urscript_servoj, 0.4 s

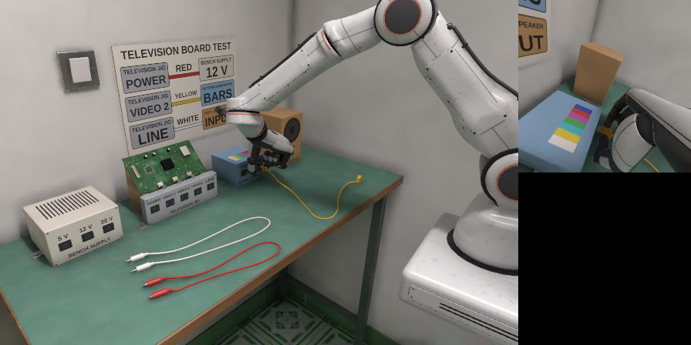R joints -12 36 93 -69 76 121, 698 -36 35, 25 -9 -96, -15 -99 5, 4, tips 25 49 154, 25 86 157, 10 63 91, -14 60 81, -31 59 73. Torso joints 464. Base. Camera 45 789 508, 57 -71 -41, -78 -63 0
servoj([-0.2065, 0.6201, 1.6185, -1.2124, 1.3179, 2.1081])
rq_move(247)
set_thumb([0.025, 0.049, 0.154])
set_index([0.025, 0.086, 0.157])
set_middle([0.010, 0.063, 0.091])
set_ring([-0.014, 0.060, 0.081])
set_little([-0.031, 0.059, 0.073])
set_torso([0.464])
set_base([0.000, 0.000, 0.0000])

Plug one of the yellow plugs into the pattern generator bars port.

servoj([-0.1994, 0.6471, 1.5736, -1.2100, 1.3210, 2.0919])
rq_move(255)
set_thumb([0.026, 0.054, 0.152])
set_index([0.026, 0.080, 0.154])
set_middle([0.010, 0.064, 0.090])
set_ring([-0.015, 0.061, 0.079])
set_little([-0.030, 0.058, 0.073])
